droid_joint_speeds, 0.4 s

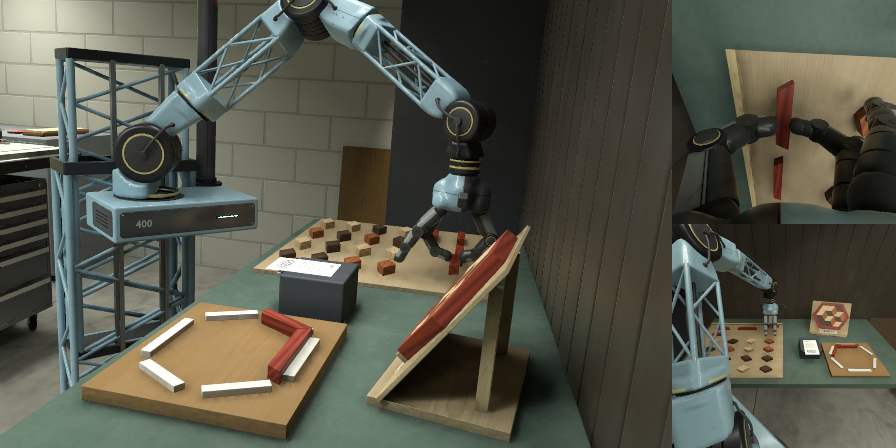R joints -58 43 -36 91 29 56 155, 665 401 55, 0 0 -100, -79 -61 0, 12, tips 0 -19 158, 30 109 169, 0 16 160, -30 109 169. Torso joints 454. Base. Camera 1388 -509 361, -76 62 -21, 62 78 6

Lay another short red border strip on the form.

[0.04, -0.25, -0.21, 0.25, -0.05, 0.06, 0.16, 1.00, 0.000, 0.000, 0.000, 0.000, 0.000, 0.000, 0.000, 0.000, 0.000, 0.000, 0.000, 0.000, 0.000, 0.000, 0.000, 0.000]
